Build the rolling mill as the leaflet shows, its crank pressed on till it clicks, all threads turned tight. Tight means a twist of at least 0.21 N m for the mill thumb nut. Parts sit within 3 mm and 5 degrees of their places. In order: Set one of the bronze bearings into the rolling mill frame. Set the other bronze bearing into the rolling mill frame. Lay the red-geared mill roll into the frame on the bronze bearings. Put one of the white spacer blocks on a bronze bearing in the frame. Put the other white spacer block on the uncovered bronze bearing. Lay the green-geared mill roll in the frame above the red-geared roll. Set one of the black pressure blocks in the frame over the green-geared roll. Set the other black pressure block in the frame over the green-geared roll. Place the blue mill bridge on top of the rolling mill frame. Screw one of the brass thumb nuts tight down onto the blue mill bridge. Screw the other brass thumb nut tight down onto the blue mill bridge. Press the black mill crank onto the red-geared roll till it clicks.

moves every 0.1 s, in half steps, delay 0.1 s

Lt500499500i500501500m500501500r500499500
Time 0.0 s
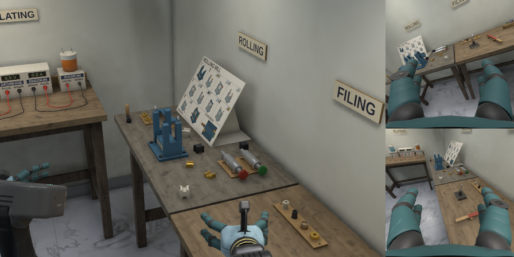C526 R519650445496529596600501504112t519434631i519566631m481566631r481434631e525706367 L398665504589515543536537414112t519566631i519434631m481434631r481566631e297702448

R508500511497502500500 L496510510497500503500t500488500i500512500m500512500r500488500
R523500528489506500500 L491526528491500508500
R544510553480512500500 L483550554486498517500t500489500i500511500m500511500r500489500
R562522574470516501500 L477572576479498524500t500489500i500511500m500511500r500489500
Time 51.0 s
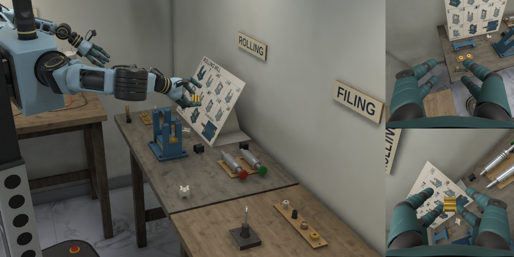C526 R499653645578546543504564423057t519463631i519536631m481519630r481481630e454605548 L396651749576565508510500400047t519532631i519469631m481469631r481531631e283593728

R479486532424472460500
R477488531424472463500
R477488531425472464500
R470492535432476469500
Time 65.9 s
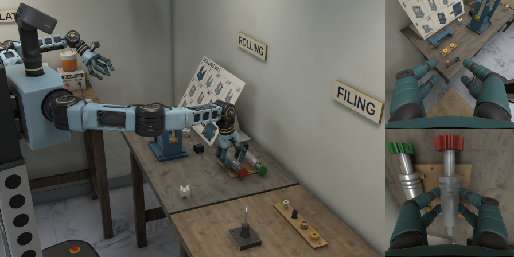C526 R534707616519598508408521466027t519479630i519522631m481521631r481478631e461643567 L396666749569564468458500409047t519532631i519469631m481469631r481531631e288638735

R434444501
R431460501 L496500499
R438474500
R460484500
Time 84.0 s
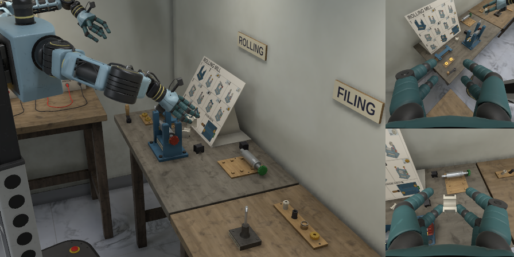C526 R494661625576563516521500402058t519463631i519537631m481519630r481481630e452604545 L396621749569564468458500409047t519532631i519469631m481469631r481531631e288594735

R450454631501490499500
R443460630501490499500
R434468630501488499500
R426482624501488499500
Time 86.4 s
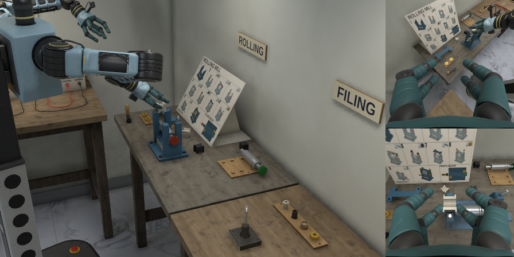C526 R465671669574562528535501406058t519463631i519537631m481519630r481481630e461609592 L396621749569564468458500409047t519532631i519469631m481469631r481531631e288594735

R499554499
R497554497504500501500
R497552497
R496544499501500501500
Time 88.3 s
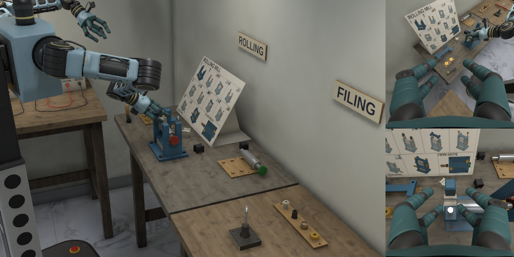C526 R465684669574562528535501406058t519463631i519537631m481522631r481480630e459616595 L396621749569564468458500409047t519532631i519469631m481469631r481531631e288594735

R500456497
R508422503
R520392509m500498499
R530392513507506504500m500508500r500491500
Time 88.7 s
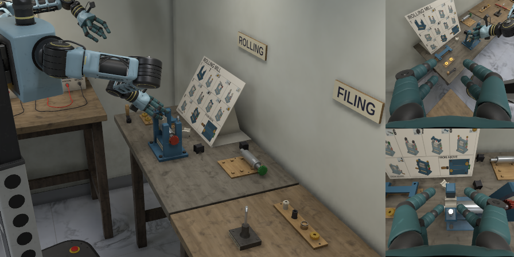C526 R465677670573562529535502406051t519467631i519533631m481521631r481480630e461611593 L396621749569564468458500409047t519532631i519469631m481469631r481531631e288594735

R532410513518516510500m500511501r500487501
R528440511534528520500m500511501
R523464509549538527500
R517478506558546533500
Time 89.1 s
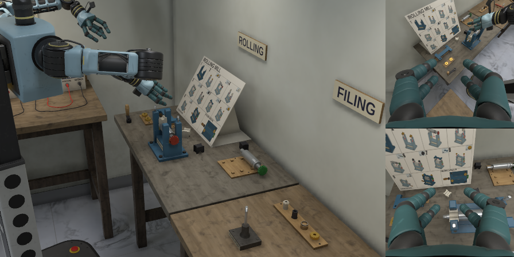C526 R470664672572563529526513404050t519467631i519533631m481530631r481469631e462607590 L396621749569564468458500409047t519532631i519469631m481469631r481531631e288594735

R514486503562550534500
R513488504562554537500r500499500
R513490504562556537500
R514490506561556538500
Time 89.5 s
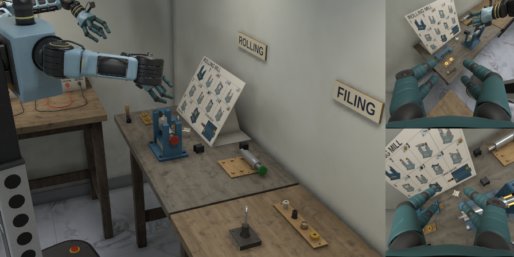C526 R472662673568567531495546411050t519467631i519533631m481532631r481468631e462612586 L396621749569564468458500409047t519532631i519469631m481469631r481531631e288594735

R516492504558556538500m500501500
R516492504558556538500
R514492503556558540500
R516494504556560540500
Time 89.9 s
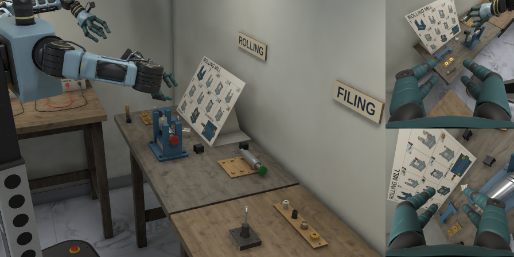C526 R474660675563570533459566437050t519467631i519533631m481533631r481467631e461616583 L396621749569564468458500409047t519532631i519469631m481469631r481531631e288594735

R516494504554560540500
R516496504552560541500
R514498506552562541500
R516500504549564541500
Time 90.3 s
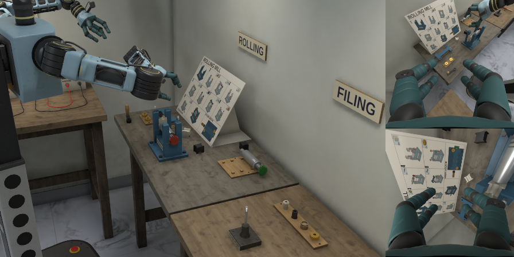C526 R476660676558574534430566475050t519467631i519533631m481533631r481467631e460620582 L396621749569564468458500409047t519532631i519469631m481469631r481531631e288594735

R514500506549564541500
R514502506547564541500e492520503
R514504506547564541500
R514504506545566543500
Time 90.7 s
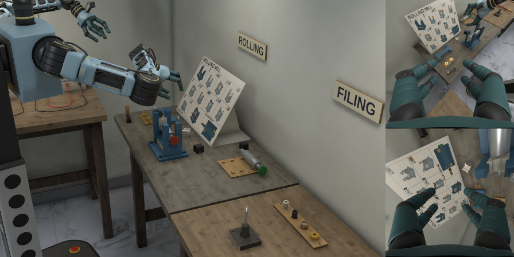C526 R479660677553578535415550518050t519467631i519533631m481533631r481467631e458624582 L396621749569564468458500409047t519532631i519469631m481469631r481531631e288594735

R514506506545566543500
R513506504542568543500
R514506503541568541500
R513508504539570543500
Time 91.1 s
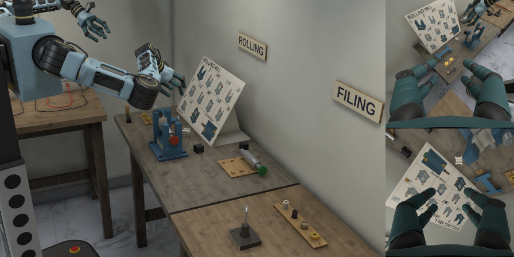C526 R481661678547581536420521556050t519467631i519533631m481533631r481467631e456628583 L396621749569564468458500409047t519532631i519469631m481469631r481531631e288593735

R511510503539570543500
R511510503537572543500
R510512501535572541500
R511512503534572543500
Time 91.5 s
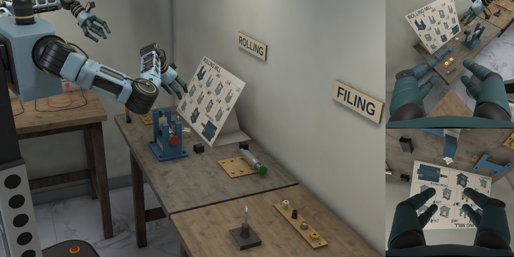C526 R483663679542584536446491584050t519467631i519533631m481533631r481467631e454632585 L396621749569564468458500409047t519532631i519469631m481469631r481531631e288593735

R510512504532572541500
R508512503531574543500
R508512503530574541500
R508514500528576543500
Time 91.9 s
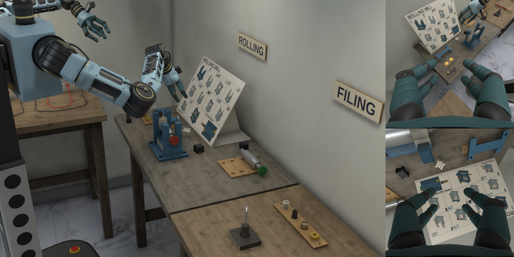C526 R484665680536586535487468594050t519467631i519533631m481533631r481467631e451636588 L396621749569564468458500409047t519532631i519469631m481469631r481531631e288593735

R507514501527576541500
R507514501527576541500
R507514501525576540500
R506514500522578540500
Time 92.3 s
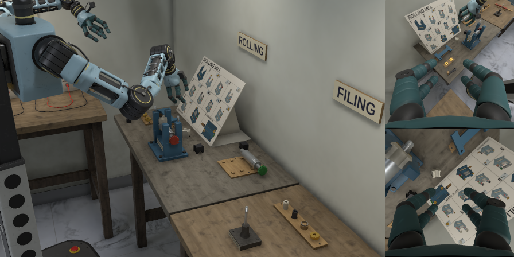C526 R485667681530589534533456584050t519467631i519533631m481533631r481467631e448640591 L396621749569564468458500409047t519532631i519469631m481469631r481531631e288593735

R506514500520578540500
R506514500520578540500
R504516501518580538500
R506516500518580538500e486508528
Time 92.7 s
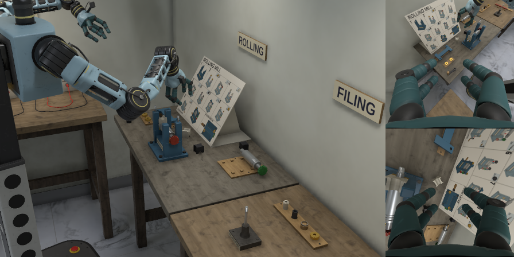C526 R486670682525591533572460557050t519467631i519533631m481533631r481467631e445642596 L396621749569564468458500409047t519532631i519469631m481469631r481531631e288593735

R506516500515580538500
R506516500515580538500
R503516500513582538500
R503514500511582537500
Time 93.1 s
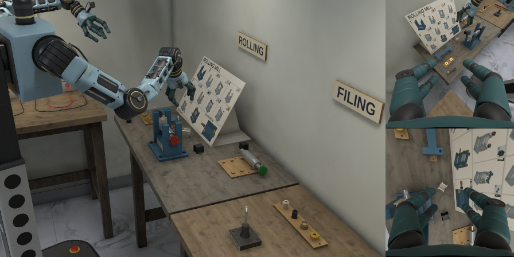C526 R487672682519593531595475517050t519467631i519533631m481533631r481467631e443643600 L396621749569564468458500409047t519532631i519469631m481469631r481531631e288593735

R503514500510582535500
R504520501508574531500
R504528501506562525500
R507552501504544518500
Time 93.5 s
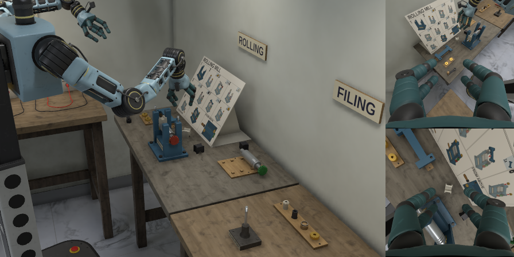C526 R488675683514595529596494474050t519467631i519533631m481533631r481467631e440644605 L396621749569564468458500409047t519532631i519469631m481469631r481531631e288593735

R507584504
R507600504
R507594504
R503568503
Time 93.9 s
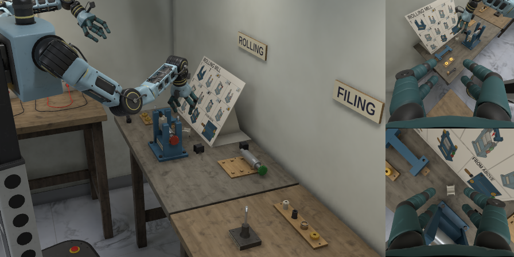C526 R489687684512595528592500460050t519467631i519533631m481533631r481467631e438645607 L396621749569564468458500409047t519532631i519469631m481469631r481531631e288593735

hold
R499516499
hold
hold
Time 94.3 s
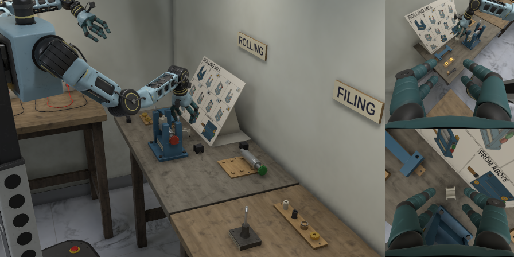C526 R489694684512595528592500460050t519467631i519533631m481533631r481467631e437646607 L396621749569564468458500409047t519532631i519469631m481469631r481531631e288593735

R500500497500500500500
hold
R500498497
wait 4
R499498496
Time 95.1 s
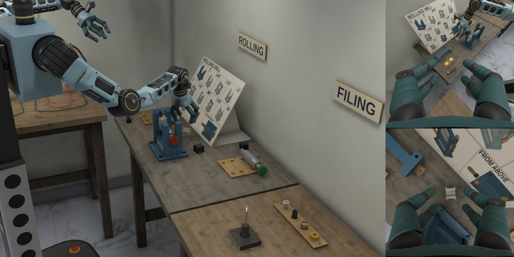C526 R489694684512595528592500460050t519467631i519533631m481533631r481467631e437646607 L396621749569564468458500409047t519532631i519469631m481469631r481531631e288593735

hold
hold
R500498497
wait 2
Re507494499
Re520488489
Re534478478
Re544470473
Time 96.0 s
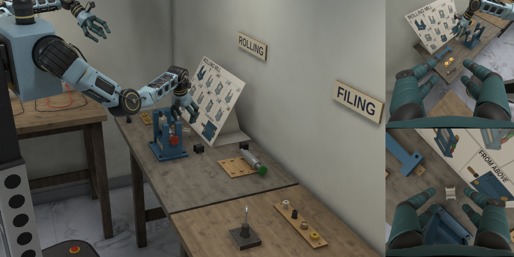C526 R489694684512595528592500460050t519467631i519533631m481533631r481467631e439645605 L396621749569564468458500409047t519532631i519469631m481469631r481531631e288593735

Re547464473
Re544460476
hold
hold
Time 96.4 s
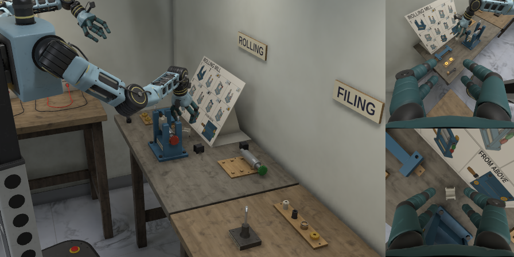C526 R489694684513595528592499460050t519467631i519533631m481533631r481467631e446639601 L396621749569564468458500409047t519532631i519469631m481469631r481531631e288593735

hold
hold
hold
R501516499500496500500
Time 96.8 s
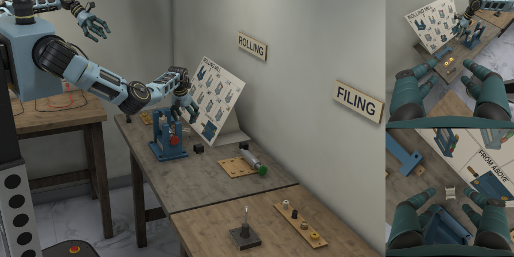C526 R489694684512595528592500460050t519467631i519533631m481533631r481467631e446639601 L396621749569564468458500409047t519532631i519469631m481469631r481531631e288593735

R504532501500492500500
R504546504501490499500
R506550506501492499500
R504550504
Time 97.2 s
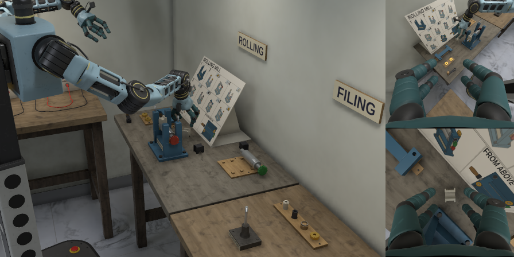C526 R490700685511595529593500464050t519467631i519533631m481533631r481467631e445639603 L396621749569564468458500409047t519532631i519469631m481469631r481531631e288593735

R503546506
R501540504
R500534503
R500522500
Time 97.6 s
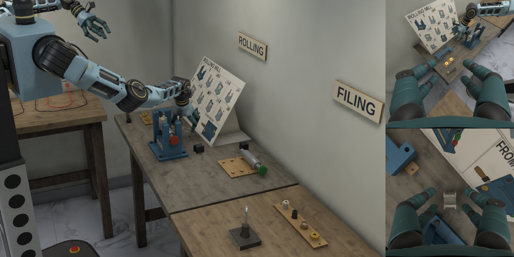C526 R491707686511595529594500465050t519467631i519533631m481533631r481467631e443639607 L396621749569564468458500409047t519532631i519469631m481469631r481531631e288593735

hold
hold
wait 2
Rt500496500i500504500m500485500r500515500
Rm500480497r500521496
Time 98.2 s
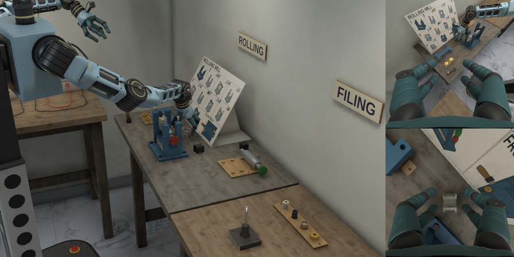C526 R491709686511595529594500465050t519467631i519533631m481533631r481468631e443639608 L396621749569564468458500409047t519532631i519469631m481469631r481531631e288593735

Rm500478495r500522495
Rm500479493r500521493
Rm500479492r500521491
Rm500479491
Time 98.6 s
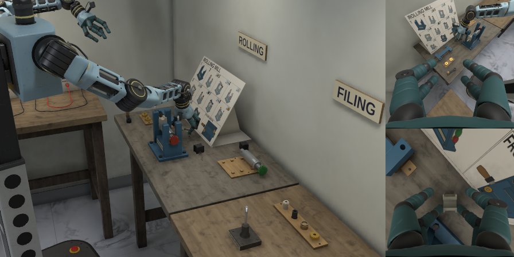C526 R491709686511595529594500465058t519463631i519537631m481519630r481482630e443639608 L396621749569564468458500409047t519532631i519469631m481469631r481531631e288593735

hold
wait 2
R508478500500502500500
R521454502500508500500
R544424496500518500500e524464502
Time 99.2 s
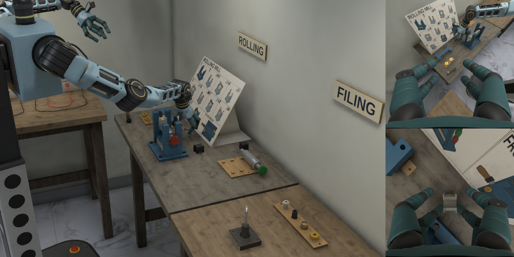C526 R491707687511595529593500464058t519463631i519537631m481519630r481482630e443638608 L396621749569564468458500409047t519532631i519469631m481469631r481531631e288593735

R561404485501528499500
R565388466501536499500
R554380446503540500500
R533378425501542499500
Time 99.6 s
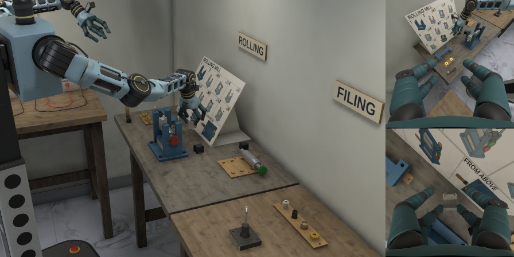C526 R500693684516595527587500451058t519463631i519537631m481519630r481482630e449633605 L396621749569564468458500409047t519532631i519469631m481469631r481531631e288593735

R513378411501544499500
R493384400501544499500
R479392394501544499500e517500401
R465400388501542499500e513498400
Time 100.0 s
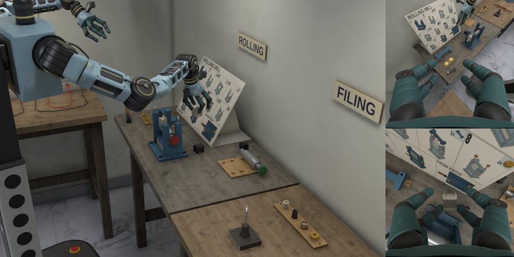C526 R503674671523594524574500432058t519463631i519537631m481519630r481482630e453634590 L396621749569564468458500409047t519532631i519469631m481469631r481531631e288593735

R451412385500542500500
R435426384500542500500
R420442385500544500500
R407468395500542500500
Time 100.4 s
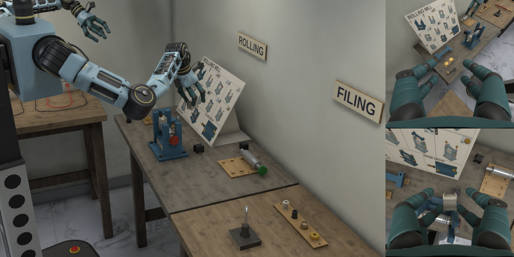C526 R496661654529594520557500418058t519463631i519537631m481519630r481482630e453634574 L396621749569564467458500409047t519532631i519469631m481469631r481531631e288593735

R400492408499540501500
R413516432499532501500
R434530456499522501500
R460528477499514501500e486508477
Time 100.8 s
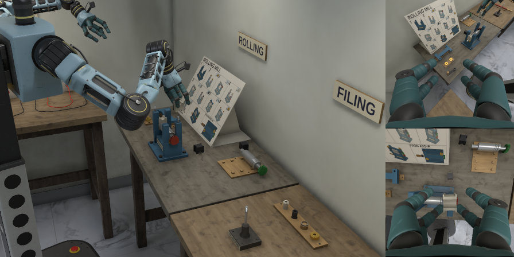C526 R482659641533593514539500408058t519463631i519537631m481519630r481482630e448637563 L396621749569564468458500409047t519532631i519469631m481469631r481531631e288594735

hold
hold
hold
hold
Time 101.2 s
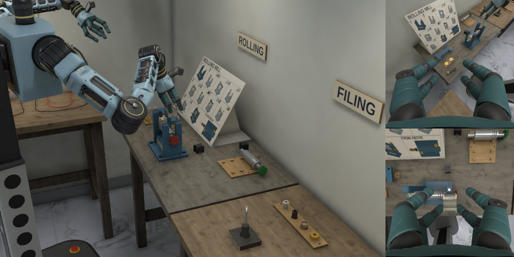C526 R478662639533594512535500406058t519463631i519537631m481519630r481482630e447637562 L396621749569564468458500409047t519532631i519469631m481469631r481531631e288593735

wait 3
R499500499
hold
hold
R499514499
R497528500
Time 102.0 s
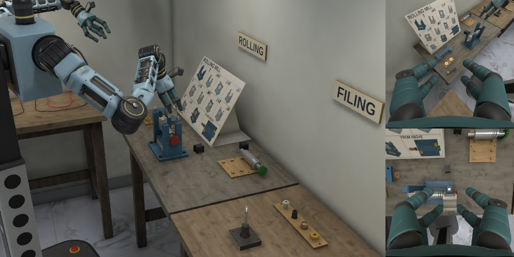C526 R478663639533594512535500406058t519463631i519537631m481519630r481482630e447637562 L396621749569564468458500409047t519532631i519469631m481469631r481531631e288593735

R497538500500500503500
R497540500
R499536499
R500532497
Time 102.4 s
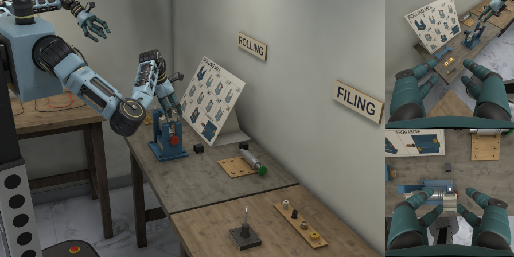C526 R478669639532594512535500406058t519463631i519537631m481519630r481482630e446639561 L396621749569564468458500409047t519532631i519469631m481469631r481531631e288593735

R499532496
R499534496499500499500
R499544496
R499554496497500497500
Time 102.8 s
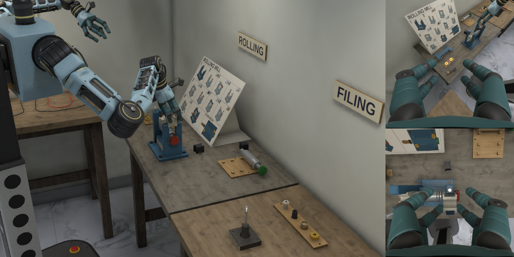C526 R478674639532594511535499406058t519463631i519537631m481519630r481482630e444640560 L396621749569564468458500409047t519532631i519469631m481469631r481531631e288593735

R499556499
R499552499
R499544496
R499536496503500500500
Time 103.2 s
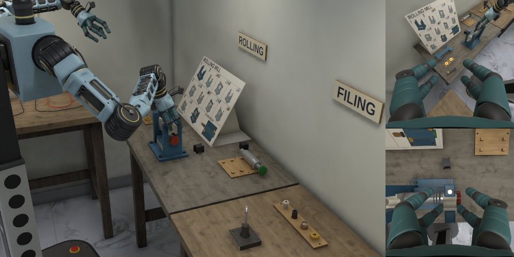C526 R478683639533594510535498406058t519463631i519537631m481519630r481482630e442643560 L396621749569564468458500409047t519532631i519469631m481469631r481531631e288593735

R499524496
R500514497
hold
hold
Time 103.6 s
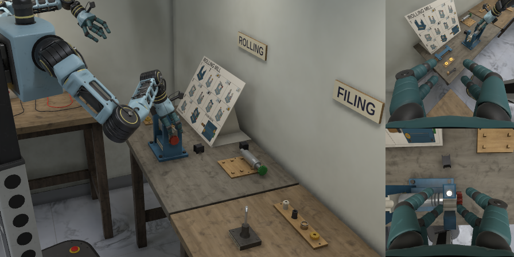C526 R478686639533594511535499406058t519463631i519537631m481519630r481482630e441643559 L396621749569564468458500409047t519532631i519469631m481469631r481531631e288593735

hold
hold
Rt500505500i500495500m500502501r500497501
hold
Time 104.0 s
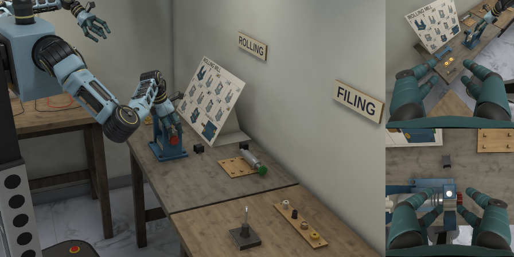C526 R478686639533594511535499406057t519464631i519536631m481519630r481481630e441643559 L396621749569564468458500409047t519532631i519469631m481469631r481531631e288593735

Rt500505500i500495500m500502501
Ri500497500m500511500r500489501
R497488497m500512500r500488500
R493464496m500509500r500491500e511488500
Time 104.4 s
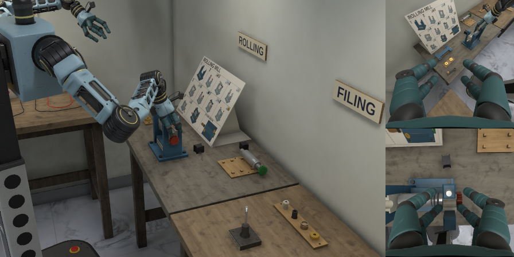C526 R478686639532594511535499406047t519468631i519532631m481527631r481473631e441643559 L396621749569564468458500409047t519532631i519469631m481469631r481531631e288593735

R493434490e518480496
R494404480e524470493
R506398460
R524408434
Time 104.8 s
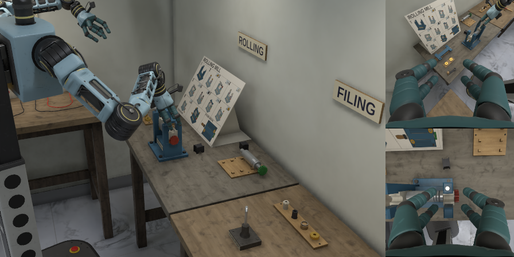C526 R477674637533594512535500406047t519469631i519532631m481531631r481469631e444639557 L396621749569564468458500409047t519532631i519469631m481469631r481531631e288594735

R544440408496492501500
R557476393492480503500
R564510389486470503500
R566538390483462503500
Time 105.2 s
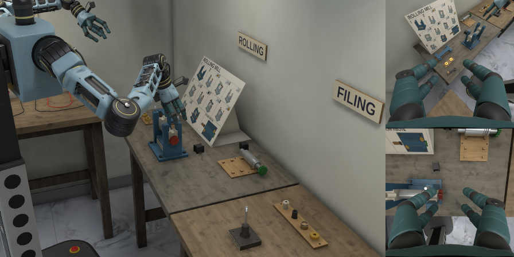C526 R485667622531595511542497409047t519469631i519532631m481531631r481469631e444630545 L396621749569564468458500409047t519532631i519469631m481469631r481531631e288594735

R564560394483460503500
R560576401483458503500
R554586410483460503500
R547592420483460503500
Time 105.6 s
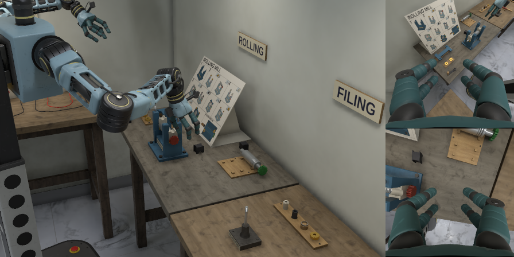C526 R495678607527596509561490421047t519469631i519532631m481531631r481469631e441623536 L396621749569564468458500409047t519532631i519469631m481469631r481531631e288594735

R538588434484464501500
R528578449487470501500
R517558466492480500500
hold
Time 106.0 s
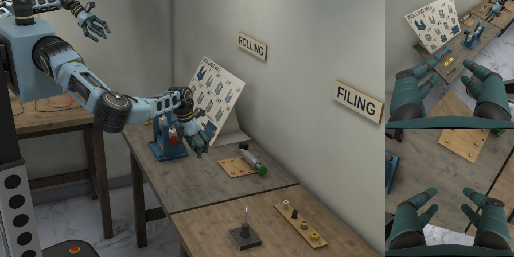C526 R500691598524597506574486434047t519469631i519532631m481531631r481469631e440624536 L396621749569564468458500409047t519532631i519469631m481469631r481531631e288594735

hold
R499504496499498499500
R499500499
hold
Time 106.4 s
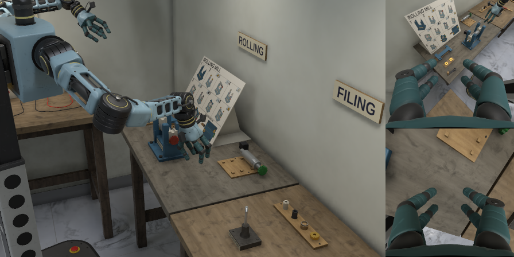C526 R501693597524597505575485436047t519469631i519532631m481531631r481469631e439624536 L396621749569564468458500409047t519532631i519469631m481469631r481531631e288594735

hold
B500498503
B499493513
B497486528
B496478544
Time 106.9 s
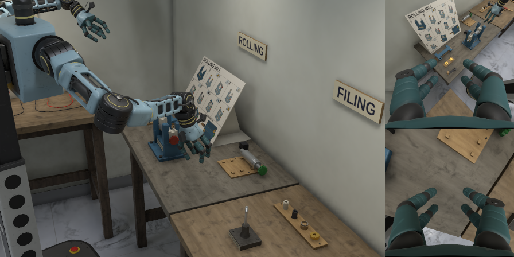C526 R502693600524597506577484438047t519469631i519532631m481531631r481469631e444624537 L393622749570564469460500408047t519532631i519469631m481469631r481531631e285594730

B495471556
B495466565
B494463572
B494461576
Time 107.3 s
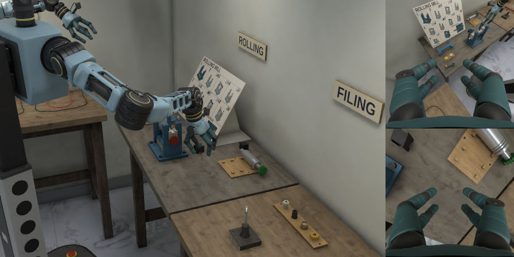C526 R509693614523597510586485451047t519469631i519532631m481531631r481469631e463624544 L377621744574564481476500403047t519532631i519469631m481469631r481531631e273594705

B494461576
B495463572
B495467565
B496472555
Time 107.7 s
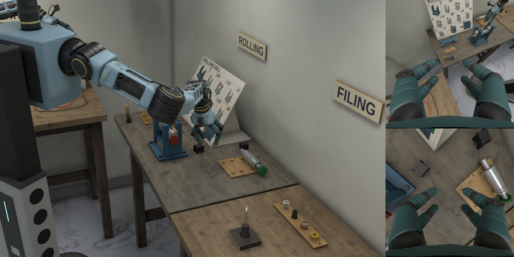C526 R514693635520597515594485471047t519469631i519532631m481531631r481469631e484624557 L357621733577564498497500400047t519532631i519469631m481469631r481531631e264594675

B496478543
B497485530
B499493515
hold
